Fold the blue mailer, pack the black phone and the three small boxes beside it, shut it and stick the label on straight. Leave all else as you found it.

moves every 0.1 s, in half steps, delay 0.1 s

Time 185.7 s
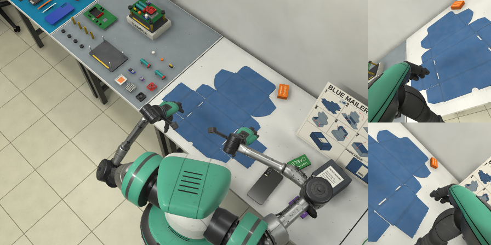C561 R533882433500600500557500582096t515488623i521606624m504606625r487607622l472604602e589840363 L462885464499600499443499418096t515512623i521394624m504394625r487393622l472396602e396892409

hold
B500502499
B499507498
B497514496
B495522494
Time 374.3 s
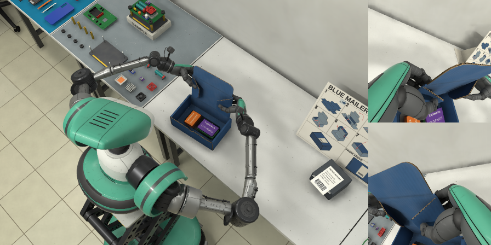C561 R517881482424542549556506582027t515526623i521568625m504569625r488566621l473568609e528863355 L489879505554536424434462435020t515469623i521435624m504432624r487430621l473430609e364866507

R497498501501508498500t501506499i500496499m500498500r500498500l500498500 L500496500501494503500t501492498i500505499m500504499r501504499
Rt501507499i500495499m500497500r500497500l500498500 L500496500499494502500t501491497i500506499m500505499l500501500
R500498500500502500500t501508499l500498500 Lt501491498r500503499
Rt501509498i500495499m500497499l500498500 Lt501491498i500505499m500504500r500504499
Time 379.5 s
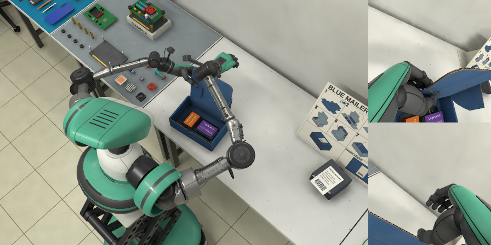C561 R515842500514597519559476577049t515515624i521579626m504579625r488580622l472582609e527830395 L489879505556536426437461433005t515461623i521444624m505440625r488437621l473437609e363865507

R425518557e462490561 L488498485515500491500
R443530543e471498543 L485500482517500487500
R465546523e485516524 L490506487
R487548506 L497510493
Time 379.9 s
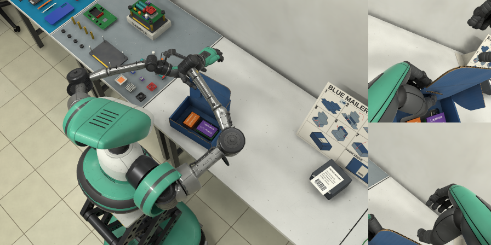C561 R502847510515597519559476577049t515515624i521579626m504579625r488580622l472582609e519828408 L487879503559539429435471430004t515461623i521444624m504440624r488438621l473437608e360864507

R497530501
hold
hold
hold
Rt499499500
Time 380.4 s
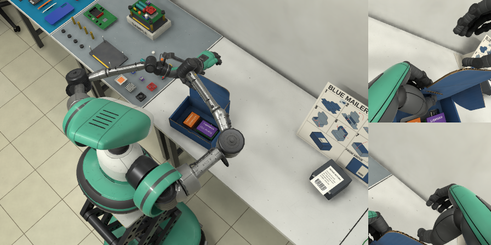C561 R501852510515597519559476577049t515515624i521579626m504579625r488580622l472582609e519832409 L487879503559539429434472430004t515461623i521444624m505441624r488438621l473437608e359864506

hold
R503500502
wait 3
R491502485495500504500
R480504471491500506500 Lt502475488m500510495
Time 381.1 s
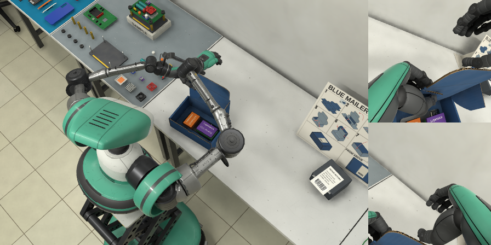C561 R501852511515597519559476577049t515515624i521579626m504579625r488580622l472582609e519832409 L487879503559539429434472430004t515461623i521444624m505441624r488438621l473438608e359864506

R474508463488500509500t500499500
R473512464487500510500 Li499510496
R473518467485500512500
R477528469483500513500t501494500
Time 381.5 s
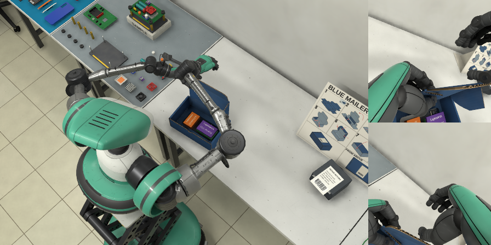C561 R496853504510599512560485579045t515519624i521579626m504579625r488580622l472582609e520832408 L487879502559539429434472430005t514463623i521445624m504441624r488439621l473438608e359864506

R482540475478500517500t501493501
R487550483476500520500t501492501e496512507
R490558487473500521500t500490501
R490560489474500519500t500490501
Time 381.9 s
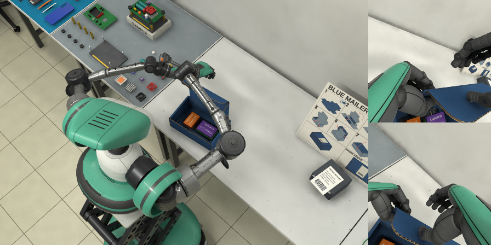C561 R492860498499600499561502579045t515519624i521579626m504579625r488580622l472582609e519835408 L487879502559539429434472430005t514463623i520445624m504441624r488438621l473438608e359864506

R494542494482500515500
Rt500492500
hold
hold
